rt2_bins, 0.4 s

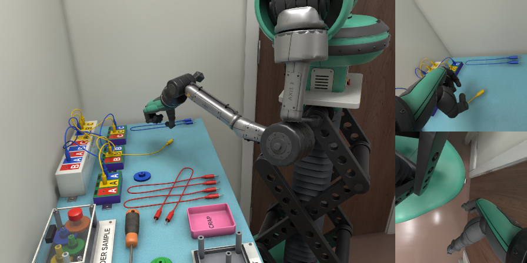R -21 -271 450, -68 -6 -73, 73 -6 -68, 96, tips 15 -12 123, 21 106 124, 4 106 125, -13 107 122, -28 104 102. L 435 121 888, 11 -22 -97, -97 19 -15, 9, tips 18 -30 106, 18 -64 108, 6 -44 74, -10 -40 66, -21 -39 60. Base. Camera -103 953 1319, 40 -81 -42, -90 -43 -3

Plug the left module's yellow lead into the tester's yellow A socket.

0 128 128 128 128 128 128 0 128 128 128 128 128 128 128 128 128 128 128 128 128 128 128 129 106 88 89 159 149 232 128 128 128 128 128 128 128 128 128 128 128 128 128 128 128 128 128 128
